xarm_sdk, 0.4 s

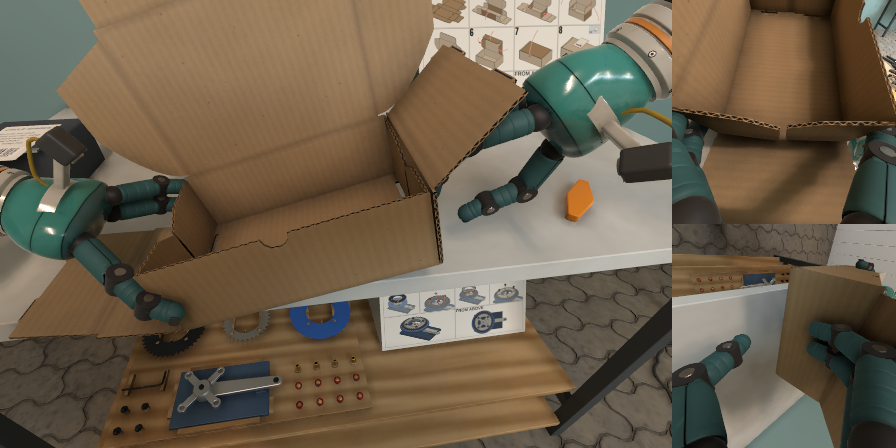R 429 -155 878, 17 65 -74, -14 76 63, 57, tips 0 -43 146, 12 32 144, -12 31 145. L 457 97 819, -2 -91 -42, -100 2 0, 126, tips 0 85 139, 12 -87 137, -12 -84 141. Base. Head -8 39. Camera 192 -13 1045, 77 -11 -63, -14 -99 0
right.set_servo_cartesian([428.6, -155.1, 877.5, 139.7, 13.0, 180.0])
right.set_gripper_position(386)
right.move_thumb(0.0, -43.0, 145.5)
right.move_index(11.5, 31.8, 143.9)
right.move_middle(-11.5, 30.9, 144.8)
left.set_servo_cartesian([457.2, 96.6, 818.8, 179.9, -65.2, -91.2])
left.set_gripper_position(850)
left.move_thumb(0.0, 84.9, 139.0)
left.move_index(11.5, -86.8, 137.4)
left.move_middle(-11.5, -83.5, 140.9)
base.move(0.0, 0.0, 0.0)
head.move(-8.1, 38.9)

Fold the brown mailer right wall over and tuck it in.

right.set_servo_cartesian([429.8, -154.3, 877.5, 139.7, 13.0, 180.0])
right.set_gripper_position(471)
right.move_thumb(0.0, -39.0, 145.5)
right.move_index(11.5, 47.2, 149.2)
right.move_middle(-11.5, 49.8, 147.1)
left.set_servo_cartesian([458.2, 96.4, 817.7, 179.9, -65.2, -91.2])
left.move_thumb(0.0, 63.9, 148.3)
left.move_index(11.5, -74.7, 143.5)
left.move_middle(-11.5, -65.7, 148.2)
base.move(0.0, 0.1, 0.0)
